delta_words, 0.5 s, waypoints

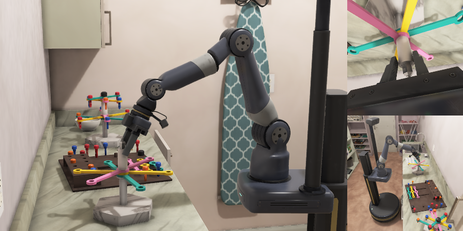R -162 412 1512, -43 88 -23, 46 -1 -89, 35. Base. Camera 633, 0 19 98, 100 0 0

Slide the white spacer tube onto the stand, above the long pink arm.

R left 1 up 1 away 2 tipaway 0 open 9 B500500500
